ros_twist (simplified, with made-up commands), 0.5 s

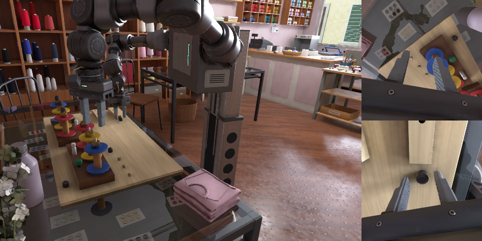R 368 -318 39, -1 -1 -100, -92 -40 1, 42. L 546 352 282, 0 0 -100, 74 -67 0, 42. Base. Camera 580 1059 548, -37 -86 -36, -92 38 4

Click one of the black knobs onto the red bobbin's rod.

right_twist: {linear: {x: -0.001, y: -0.002, z: -0.017}, angular: {x: 0.01, y: 0.00, z: 0.00}}
right_gripper: {position: 0.002}
left_twist: {linear: {x: 0.000, y: 0.000, z: 0.000}, angular: {x: 0.00, y: 0.00, z: 0.00}}
left_gripper: {position: 0.042}
cmd_vel: {linear: {x: 0.000, y: 0.000}, angular: {z: 0.000}}
